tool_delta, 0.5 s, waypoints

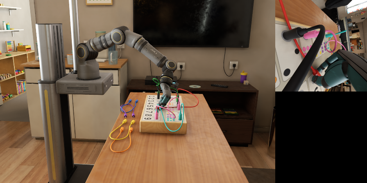R 107 397 1176, -46 88 -10, 20 0 -98, 4, tips 13 27 104, 13 51 106, 5 36 63. Base. Camera 465, 0 26 97, 100 0 0

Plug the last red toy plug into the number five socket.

R500500501500500500496t501509497i502488496m500500496 B500500500
